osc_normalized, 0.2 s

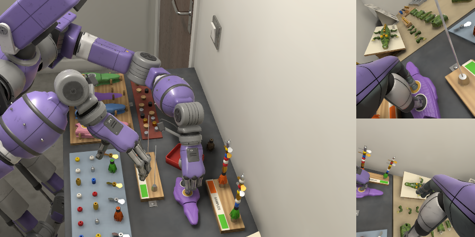R 521 -254 302, 0 0 -100, 100 0 0, 96, tips 15 -12 123, 21 106 124, 4 106 125, -13 107 122. L 627 -44 35, 0 0 -100, -50 87 0, 5, tips 15 -32 124, 16 -61 125, 7 -44 69, -10 -40 61. Base. Camera 846 -947 1088, -21 73 -65, 94 32 6

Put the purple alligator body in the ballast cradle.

[0.000, 0.000, 0.000, 0.000, 0.000, 0.000, -1.00, 0.000, 0.000, 0.000, 0.000, 0.000, 0.000, 0.000, 0.000, 0.000, 0.000, 0.000, 0.000, 0.000, 0.000, 0.018, 0.000, 0.000, 0.000, 1.00, 0.000, 0.032, 0.012, -0.003, -0.027, 0.013, 0.000, -0.001, -0.012, 0.000, -0.003, -0.007, 0.000, 0.000, 0.000]
